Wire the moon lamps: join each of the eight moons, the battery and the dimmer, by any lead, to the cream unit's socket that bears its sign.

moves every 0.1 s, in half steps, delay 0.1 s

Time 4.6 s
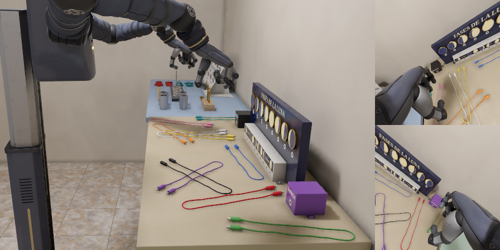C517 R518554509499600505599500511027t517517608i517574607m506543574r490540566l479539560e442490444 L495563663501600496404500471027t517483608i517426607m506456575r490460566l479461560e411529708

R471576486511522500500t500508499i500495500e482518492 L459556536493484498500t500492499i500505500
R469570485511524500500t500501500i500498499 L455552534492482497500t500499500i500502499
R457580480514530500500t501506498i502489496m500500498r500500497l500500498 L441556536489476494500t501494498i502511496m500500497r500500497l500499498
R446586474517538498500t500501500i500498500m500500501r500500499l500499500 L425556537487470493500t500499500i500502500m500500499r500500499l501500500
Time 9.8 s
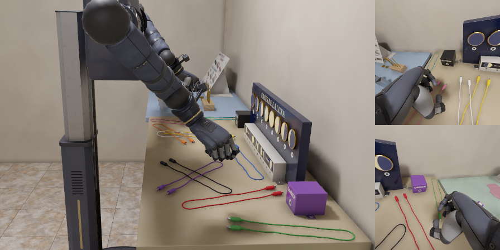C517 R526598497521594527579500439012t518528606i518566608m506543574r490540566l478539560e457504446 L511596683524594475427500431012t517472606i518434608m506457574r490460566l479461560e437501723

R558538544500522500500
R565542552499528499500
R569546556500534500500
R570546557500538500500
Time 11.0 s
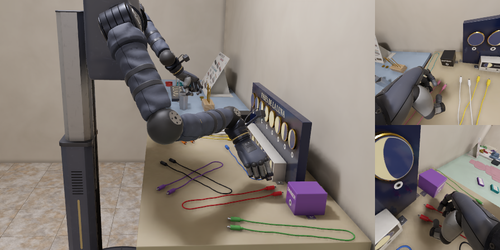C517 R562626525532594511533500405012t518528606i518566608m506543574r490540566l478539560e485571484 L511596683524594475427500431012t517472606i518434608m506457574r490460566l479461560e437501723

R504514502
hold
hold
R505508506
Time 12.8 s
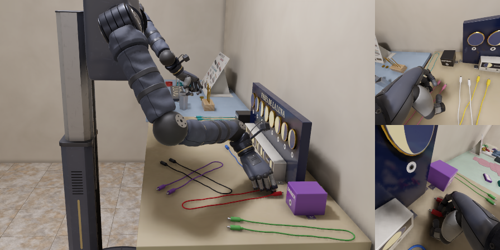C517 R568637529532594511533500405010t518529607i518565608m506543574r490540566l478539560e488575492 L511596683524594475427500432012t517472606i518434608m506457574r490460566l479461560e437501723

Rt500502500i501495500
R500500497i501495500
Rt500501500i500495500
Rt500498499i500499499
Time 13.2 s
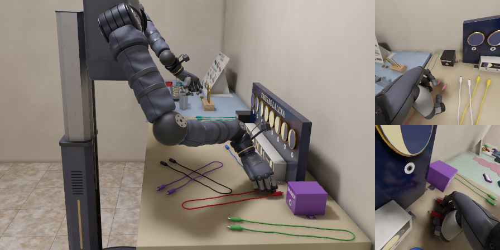C517 R568637528532594511533500405003t518533607i519559608m506543574r490540566l478539560e488574491 L511596683524594475427500432012t517472606i518434608m506457574r490460566l479461560e437501723

R500498500t501509495i502491494m500500499r500500498l500500498
R500490500t502519489i503483488m500500497r500500497l501500497
R499478501t503525484i504479484
R493468513503502500500t503523486i504479484m500500497r500500497l501501497
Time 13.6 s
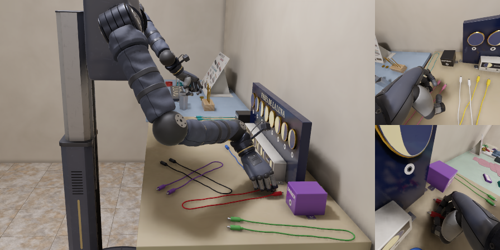C517 R568636528532594511533500405001t518535605i520557607m506543573r490540564l478539558e488574491 L511596683524594475427500432012t517472606i518434608m506457574r490460566l479461560e437501723

R486462529506506503500t504523485i504477483m500500497r500500497
R476468550510510505500m500500497l501500498
R468478568513512505500m500500497r500500497l500500498e505514534
R459490579514516506500t503523484m500500497l500500498e503520547
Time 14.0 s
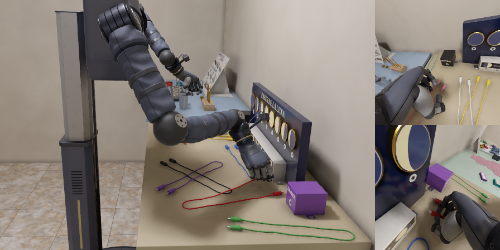C517 R565629534531594514529505404000t518536606i519557608m506543569r490540561l479540555e488575492 L511596683524594475427500432012t517472606i518434608m506457574r490460566l479461560e437501723

R459496585517518506500e500526555
R458500586518518508500i505477481m500500497r500501498l500501498e495528559
R458500584517518506500e493524559
R464502578515516505500e493520556
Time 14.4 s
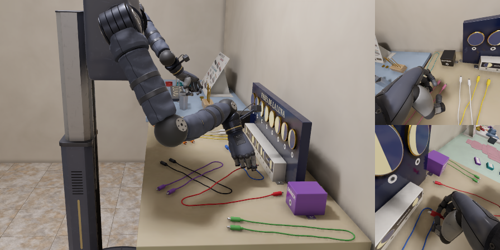C517 R555628552529593522516518403000t518536606i519557608m506544565r490540559l479540553e488580504 L511596683523594475427500432012t517472606i518434608m506457574r490460566l479461560e437501723

R474506569514514503500m500501499r500501498l500501499
R487510556510510502500
R499514545507506502500
R512516527m500501499r499502499
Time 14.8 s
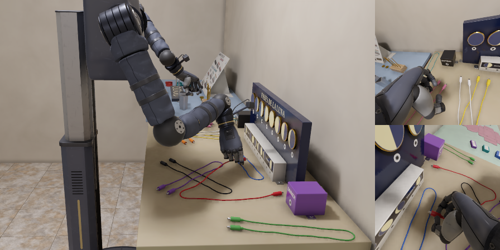C517 R550629568530591528505527404000t518536606i519557608m506544563r490541556l478541552e487584516 L511596683524594475427500432012t517472606i518434608m506457574r490460566l479461560e437501723

R518514510503500500500
hold
R504500499
hold
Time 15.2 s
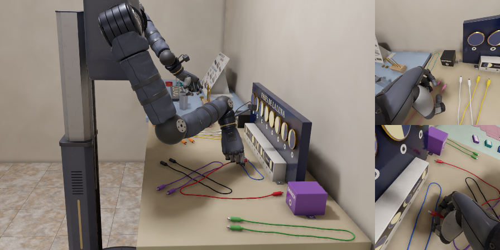C517 R552632572529591529503530405000t518536606i519557608m506545562r490543556l478542551e488584520 L511596683524594475427500432012t517472606i518434608m506457574r490460566l479461560e437501723

hold
hold
hold
hold
R514506500499502501500
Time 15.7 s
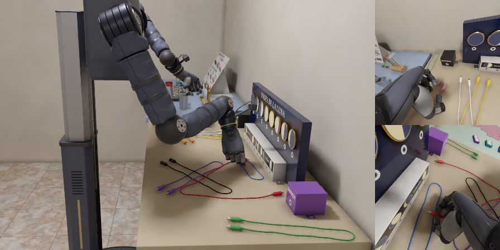C517 R552632572529591529504530405000t518536606i519557608m506545562r490543556l478542551e488584520 L511596683524594475427500432012t517472606i518434608m506457574r490460566l479461560e437501723

R531510501498502504500
R542510501
R544508503500502503500
R537504501e528484515
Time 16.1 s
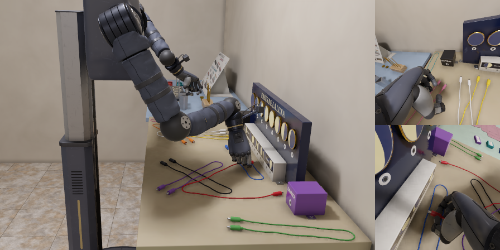C517 R559634572528592528502529404000t518536606i519557608m506545562r490543556l478542551e491582523 L511596683524594475427500432012t517472606i518434608m506457574r490460566l479461560e437501723

R527500499
R518498499
R513498502
R510500502500502500500t503522485i505476480
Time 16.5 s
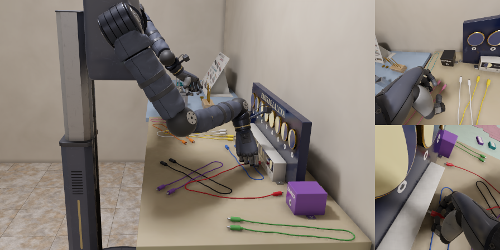C517 R565634572527592528501529404000t518536606i519557608m506545562r490543556l478542551e496580525 L511596683524594475427500432012t517472606i518434608m506457574r490460566l479461560e437501723

R511500500499504501500
R514500500500508503500
R518498502500510503500
R523498501500512503500
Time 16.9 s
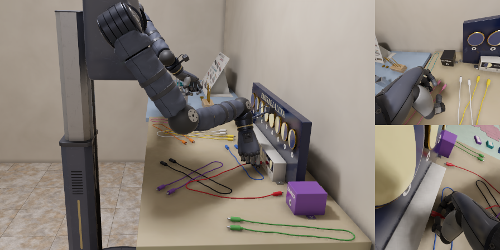C517 R566634572527592527497529404000t517536605i519557608m506545562r490543556l478542551e497579528 L511596683524594475427500432012t517472606i518434608m506457574r490460566l479461560e437501723

R525500501500510503500
R528500501500506500500
R530500499500504500500t505523484i505476481
R528498501
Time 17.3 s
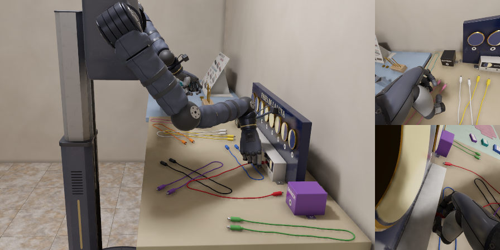C517 R568634573527593525490528405000t514536605i519557608m506545562r490543556l478542551e499577532 L510595683524594475427500432012t517472606i518434608m506457574r490460566l479461560e437501723

R525500501
R520500501500496497500
R514500500500492497500
R508500500500492497500
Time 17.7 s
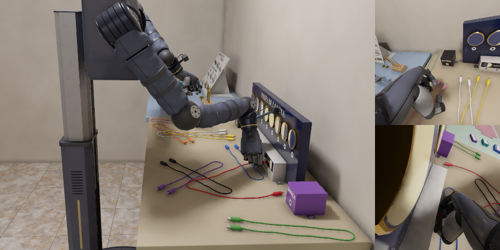C517 R569634573527593525491528404000t513537604i519558609m506545562r490543556l478542551e500577532 L510595683524594475427500432012t517472606i518434608m506457574r490460566l479461560e437501723

R504500499500494497500
hold
R506500500500498500500
hold
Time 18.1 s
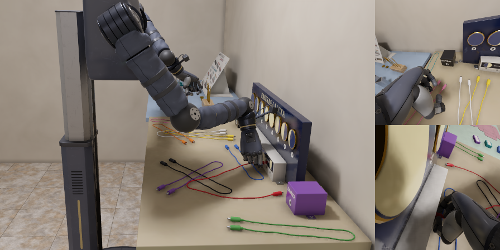C517 R569634573528593526495528404000t514537605i519557609m506545562r490543556l478542551e499578530 L511596683524594475427500432012t517472606i518434608m506457574r490460566l479461560e437501723

hold
R501500499500500500500
hold
R503502500
hold
R500500500
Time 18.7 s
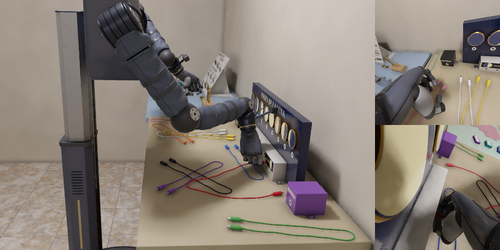C517 R569634573528593526495528404000t515537605i519557609m506545562r490543556l478542551e499578530 L511596683524594475427500432012t517472606i518434608m506457574r490460566l479461560e437501723

hold
hold
hold
hold
hold
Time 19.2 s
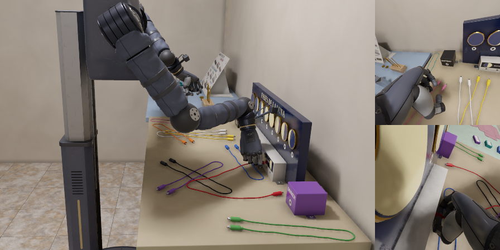C517 R568634573528592526495528404000t515537605i519557609m506545562r490543556l478542551e498578530 L511596683524594475427500432012t517472606i518434608m506457574r490460566l479461560e437501723

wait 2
Rt504519488i504480486
R503500500t501508496i501491495
R506500500t500499500i500501500
R507500502t500498500i500502500
Rt501496500i500503500
Rt501495501i500503500
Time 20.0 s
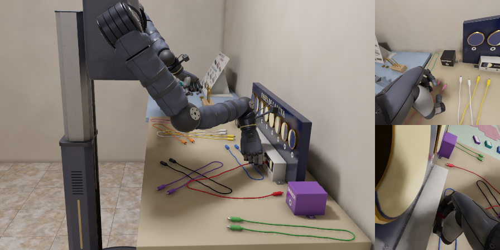C517 R569634573528593526495528404003t514535605i518560609m506545562r490543556l478542551e499578530 L511596683524594475427500432012t517472606i518434608m506457574r490460566l479461560e437501723

Rt502494501i500506499m500499505r500499502l500499503
Rt502497501m500499506r500498506
Ri499502499m500500506r500499504l501497504
Rm500500506r501497504l501498503
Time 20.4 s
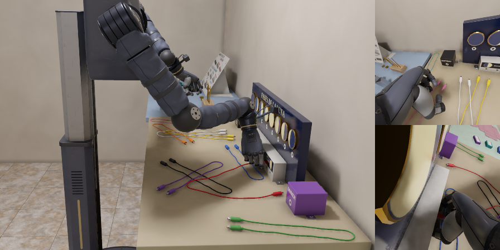C517 R569634573528593526495528404011t516529606i518565608m506544567r490541560l478540554e499577531 L511596683524594475427500432012t517472606i518434608m506457574r490460566l479461560e437501723

Rt501500500m500499505r500498504l501499503
Rm500500502
R499498499m500500502r500500502l501500502
R493488496m500500502r500500502l500500502
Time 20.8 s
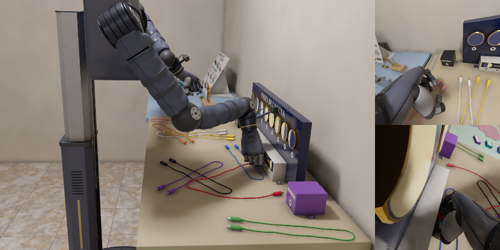C517 R569634573528593526495528404010t517529606i517565608m506544572r490539564l479539557e499577531 L511596683524594475427500432012t517472606i518434608m506457574r490460566l479461560e437501723

R487478495500498500500r500501502
R473468495500490500500
R461460493500482500500
R450462484497464500500
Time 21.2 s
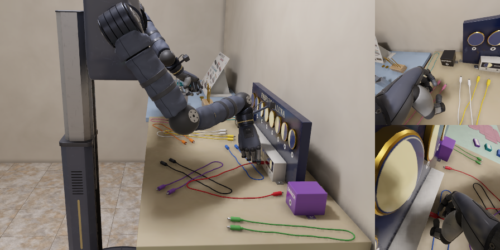C517 R565628572526592528500529404010t517529606i517565608m506543574r490540566l478539559e497579527 L511596683523594475427500432012t517472606i518434608m506457574r490460566l479461560e437501723

R443466471496446498500e474504409
R451478448494434497500e473490380
R465490425494426497500e469472362
R479498416496420496500e466454356
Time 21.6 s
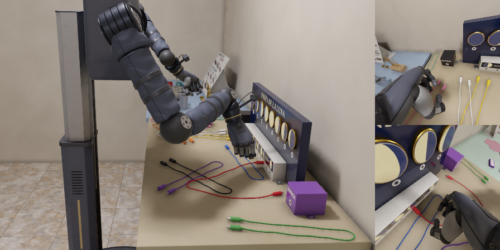C517 R554622564515593533540525412010t517529606i517565608m506543574r490540566l478539559e492579508 L511596683524594475427500432012t517472606i518434608m506457574r490460566l479461560e437501723

R486500417496420496500e466440365
R488500423497422494500e466430379
R492500428499422493500e467420391
R494500429499420493500
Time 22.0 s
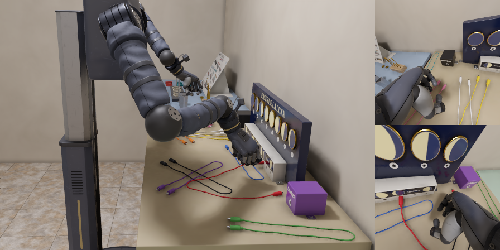C517 R550622546498594534584520450010t517529606i517565608m506543574r490540566l478539559e484567478 L511596683524594475427500432012t517472606i518434608m506457574r490460566l479461560e437501723

R494500429500420492500
R494500435502428493500
R495500442503434494500e497426456
R497500448503440494500e507434469
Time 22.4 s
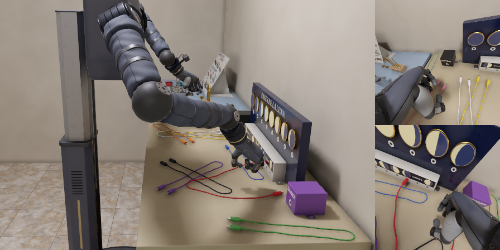C517 R548622531484594529599515505010t517529606i517565608m506543574r490540566l478539559e479549461 L511596683524594475427500432012t517472606i518434608m506457574r490460566l479461560e437501723

R499500452502446496500e506450480
R497500456503450497500e505468490
R496500457503452497500
R494502456503450497500
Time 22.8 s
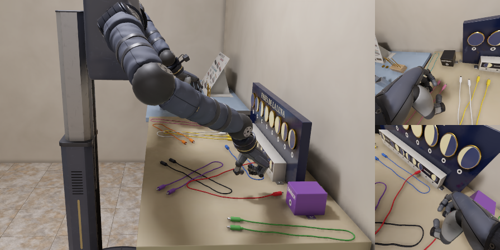C517 R547622520476594523589512543010t517529606i517565608m506543574r490540566l478539559e480538456 L511596683524594475427500432012t517472606i518434608m506457574r490460566l479461560e437501723

R496500455503448497500e497514503
R493500455506446497500e497528508
R490500443507436499500e508528514
R489500430507426499500
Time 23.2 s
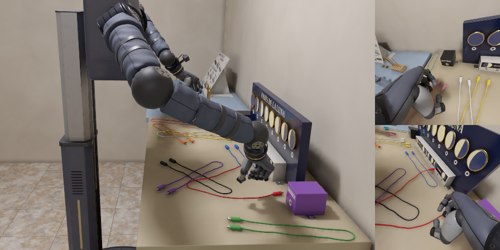C517 R545622510471594515565508575010t517529606i517565608m506543574r490540566l478539559e479540457 L511596683524594475427500432012t517472606i518434608m506457574r490460566l479461560e437501723

R490502425507422499500
R490502422507422499500
R488506423506432500500
R488510429503442500500
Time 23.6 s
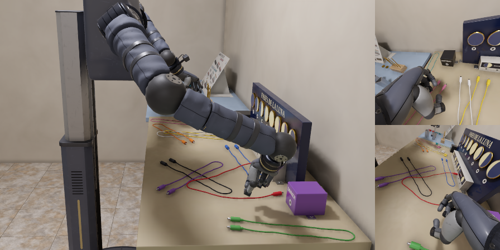C517 R543622492467594503515502599010t517529606i517565608m506543574r490540566l478539559e486545462 L511596683524594475427500432012t517472606i518434608m506457574r490460566l479461560e437501723

R488516440501454501500
R490520454500466503500
R491524473499480501500
R493524487
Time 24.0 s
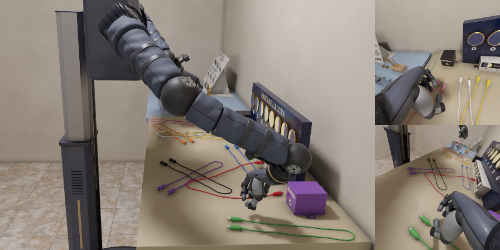C517 R540626480466594495485500599010t517529606i517565608m506543574r490540566l478539559e495547469 L511596683524594475427500432012t517472606i518434608m506457574r490460566l479461560e437501723

R495516494
R497506500500498500500
hold
R500500500
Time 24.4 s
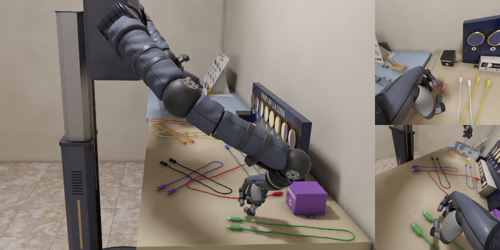C517 R539629480466594494482500598010t517529606i517565608m506543574r490540566l478539559e496549471 L511596683524594475427500432012t517472606i518434608m506457574r490460566l479461560e437501723

R499502499t500499500i500501500
R493508498
R486516497t500499500
R482524498
R483526499
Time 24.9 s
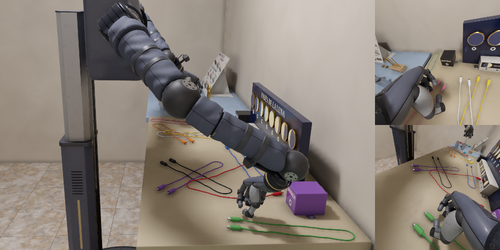C517 R538631479466594494482500598011t517528606i517566608m506544574r490540566l478539559e495550471 L511596683524594475427500432012t517472606i518434608m506457574r490460566l479461560e437501723

R489524500
R492520500
R494516500
R497512500
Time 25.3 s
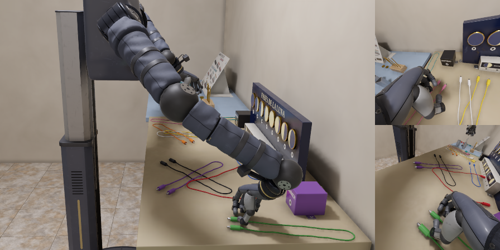C517 R535636479466594494483500598012t517528606i517566608m506544574r490540566l478539559e494552472 L511596683524594475427500432012t517472606i518434608m506457574r490460566l479461560e437501723

hold
hold
hold
hold
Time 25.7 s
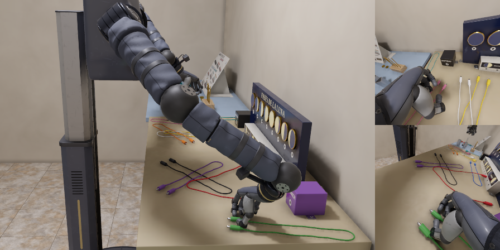C517 R535637479466594494482500598012t517528606i517566608m506544574r490540566l478539559e494553472 L511596683524594475427500432012t517472606i518434608m506457574r490460566l479461560e437501723

R500500500
Rt500499501
Re506488497
Re509480495
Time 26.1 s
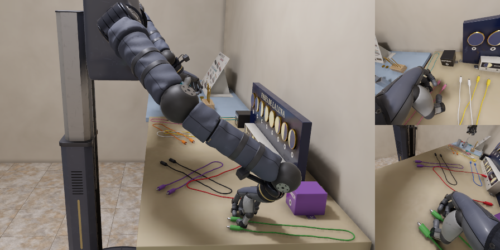C517 R534637479466594494482500598012t517528607i517566608m506544574r490540566l478539559e494553472 L511596683524594475427500432012t517472606i518434608m506457574r490460566l479461560e437501723

hold
Re509484497
Re513480499
Re510480499
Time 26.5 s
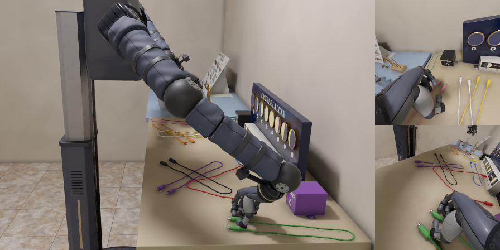C517 R534637479466594494482500598013t517527607i517566608m506544574r490540566l478539559e496549472 L511596683524594475427500432012t517472606i518434608m506457574r490460566l479461560e437501723

Rt500506499i500495500
Re506492500
R500500497i500495500
Ri501495500
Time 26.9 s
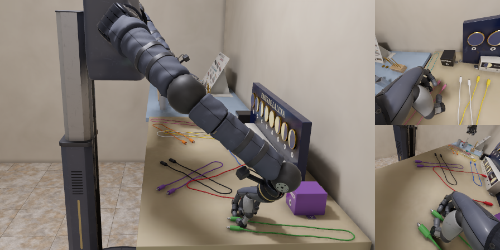C517 R535637479466594494482500598006t517532606i518562608m506544574r490540566l478539559e498546471 L511596683524594475427500432012t517472606i518434608m506457574r490460566l479461560e437501723

R500500497i501495500
Rt500499500i500499499
Rt501507496i501491495m500500498r500500498l501500499
R500500500t503518490i504483488m500500497r500500497l501500497
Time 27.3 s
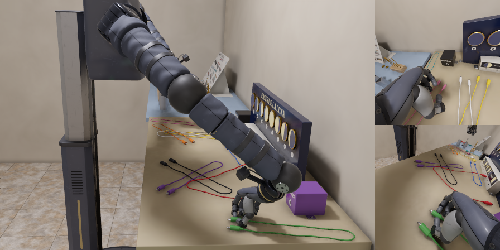C517 R535637478466594494482500598004t517532606i518559608m506544574r490540566l478539559e499546472 L511596683524594475427500432012t517472606i518434608m506457574r490460566l479461560e437501723

R500496500t504523485i505479484m500500497
R501486501t504521487i505480485m500500497r500500497l501500497
R501474507t503523486i505477484m500500497r500500497l501501497
R501464524499502499500m500500497
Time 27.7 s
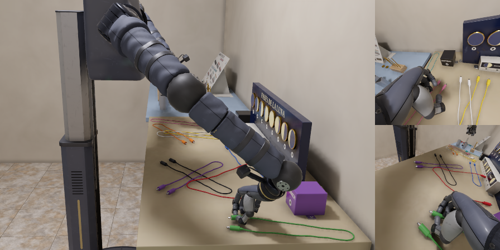C517 R535635479466594494482500598000t518536605i518557607m506544570r490540562l479539556e498545471 L511596683524594475427500432012t517472606i518434608m506457574r490460566l479461560e437501723

R503462544499506499500i506477483m500500497r500500497l500500498
R506470571500510500500i505477481m500500497l500500498
R510482592501518501500t503523484m500500497r500501497
R512492604500528500500e497492494
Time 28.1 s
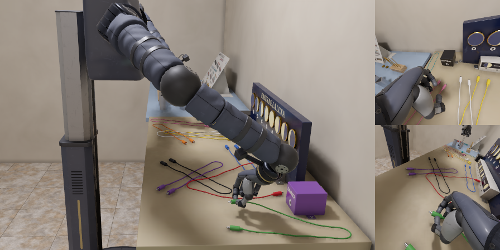C517 R536628491467594495488501599000t518536606i519557608m506544566r490540559l479540553e495540465 L511596683524594475427500432012t517472606i518434608m506457574r490460566l479461560e437501723

R511498605500536500500m500501497l500501499e495492494
R510500604500548500500e489496491
R508502602499560499500r500501499
R508502594499566499500
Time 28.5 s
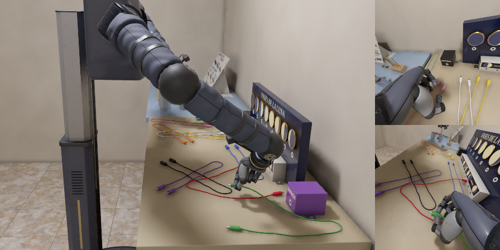C517 R538628514466594505519502598000t518536606i519557609m506545563r490541557l479541552e494539464 L511596683523594475427500432012t517472606i518434608m506457574r490460566l479461560e437501723

R507502581500568497500l500501499
R505500564500562497500r499501499
R504502551499554499500e510476496
R504502540500546500500e525468504
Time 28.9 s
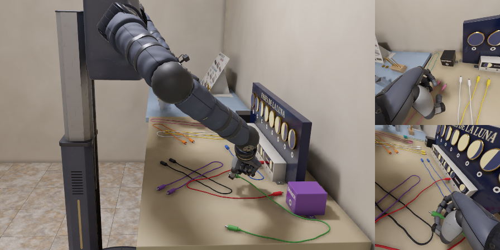C517 R540628531473594518562503578000t518536606i519557609m506545563r490542556l478541551e490538461 L511596683524594475427500432012t517472606i518434608m506457574r490460566l479461560e437501723

R503500530500532500500e524472505
R502500517500522500500
R501500513500520500500
R498498516500518500500e514490506
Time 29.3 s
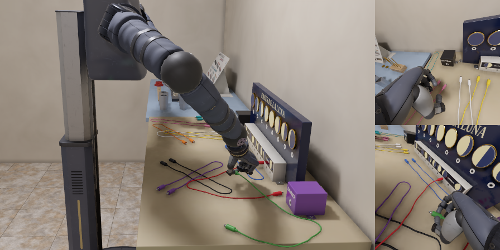C517 R541628537478595524579503562000t518536606i519557609m506545563r490542556l478542551e495532462 L511596683523594475427500432012t517472606i518434608m506457574r490460566l479461560e437501723

R498498518501516501500
R501500516500518500500
R501502513499520499500
R502502517500526500500
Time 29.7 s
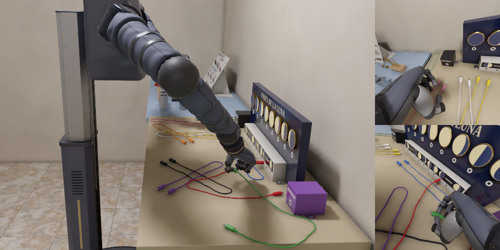C517 R541628541481595527586503551000t518536606i519557609m506545563r490542556l478542551e493535462 L511596683524594475427500432012t517472606i518434608m506457574r490460566l479461560e437501723

R502500528499540501500
R503500535497552500500
R506500541499560499500
R506500547500566500500e483578546
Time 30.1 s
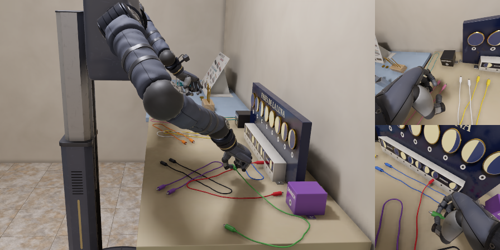C517 R541628548490595530598504521000t518536606i519557609m506545563r490542556l478542551e485548463 L511596683524594475427500432012t517472606i518434608m506457574r490460566l479461560e437501723

R504500548500570500500e494580561
R504498548500572500500t504522485r500501499e498582574
R501500548499570501500e502582589
R501500548499568501500e505576602
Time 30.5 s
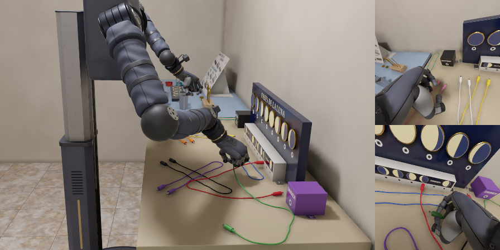C517 R543628558506595532595504469000t518536606i519557609m506545563r490543556l478542551e482566476 L511596683523594475427500432012t517472606i518434608m506457574r490460566l479461560e437501723

R503502550499570501500e506568612
R501502551499570501500e509558621
R505502553499568501500e510548628
R507504554500568503500e510536630
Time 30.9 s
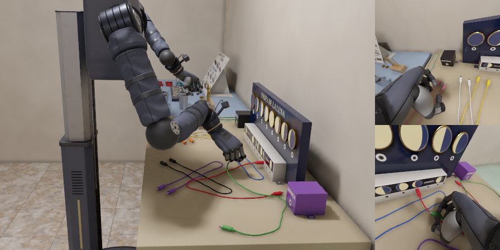C517 R544628568521595525566505425000t518536606i519557609m506545563r490543556l478542551e483580499 L511596683524594475427500432012t517472606i518434608m506457574r490460566l479461560e437501723

R510504554501566501500e512522629
R513506551500564500500e513508625
R516508543500556500500e515496609
R520510533501544501500e523484583
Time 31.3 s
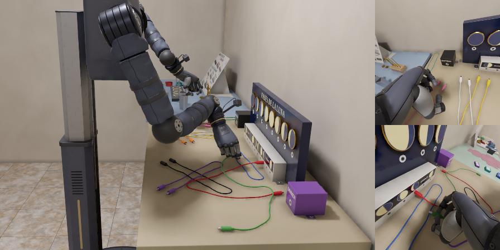C517 R547630578529595512522506403000t518536606i519557609m506545563r490543556l478542551e485586527 L511596683524594475427500431012t517472606i518434608m506457574r490460566l479461560e437501723

R522512520501528501500e528480550
R522512509500514500500e525484526
R513508502e515492510
R504502499
